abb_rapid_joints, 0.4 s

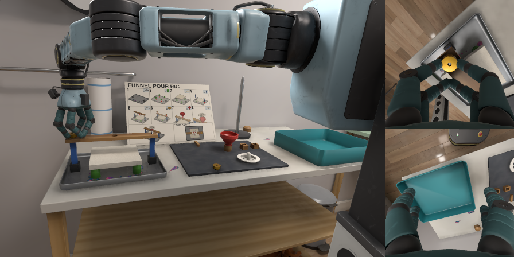R joints 109 54 -93 108 -76 98 145, 441 -207 289, 0 0 -100, 0 100 0, 112, tips 19 -66 131, 19 66 131, -19 66 131, -19 -66 131. L joints 95 105 -103 69 -89 82 -57, 255 709 132, 0 0 -100, 93 -36 0, 19, tips 19 17 130, 19 -18 131, -19 -4 126, -19 5 126. Torso joints 715. Base. Camera -390 389 338, 96 -4 -26, -3 -100 6
T_ROB_R: MoveAbsJ [108.9,53.7,-93.4,108.3,-75.6,97.7,145.3], vmax, fine, tool0;
T_ROB_R: g_MoveTo 111.7;
T_ROB_R: Set_thumb [18.6,-65.9,131.2];
T_ROB_R: Set_index [18.6,65.7,131.2];
T_ROB_R: Set_middle [-18.6,65.7,131.2];
T_ROB_R: Set_ring [-18.6,-65.7,131.2];
T_ROB_L: MoveAbsJ [95.4,105.2,-102.8,69.1,-88.7,82.2,-57.0], vmax, fine, tool0;
T_ROB_L: g_MoveTo 18.8;
T_ROB_L: Set_thumb [19.5,17.0,129.9];
T_ROB_L: Set_index [18.6,-18.0,130.6];
T_ROB_L: Set_middle [-18.6,-4.2,126.4];
T_ROB_L: Set_ring [-18.6,5.3,126.4];
Set_torso [715.5];
Set_base [0.0,0.0,0.0];

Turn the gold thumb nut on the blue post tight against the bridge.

T_ROB_R: MoveAbsJ [108.9,53.7,-93.4,108.4,-75.6,97.7,145.3], vmax, fine, tool0;
T_ROB_L: MoveAbsJ [94.7,105.4,-102.2,68.9,-88.5,82.4,-68.6], vmax, fine, tool0;
T_ROB_L: g_MoveTo 4.3;
T_ROB_L: Set_thumb [18.3,-11.8,114.0];
T_ROB_L: Set_index [18.6,25.0,100.6];
T_ROB_L: Set_middle [-18.6,24.6,103.5];
T_ROB_L: Set_ring [-18.6,-23.5,103.6];
